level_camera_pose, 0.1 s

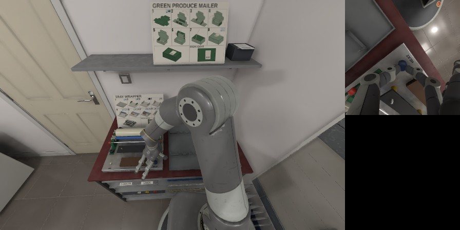R -117 744 344, -3 100 -1, -62 -3 -79, 11, tips 0 -17 176, 30 125 157, 0 17 179, -30 125 157. Base. Camera 816, 0 69 72, 100 0 0
R471686336497600499438497421011t500500500i500500500m500500500r500500500 B500500500

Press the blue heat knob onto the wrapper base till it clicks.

R471687336497600499438497421010t500499500m500498499
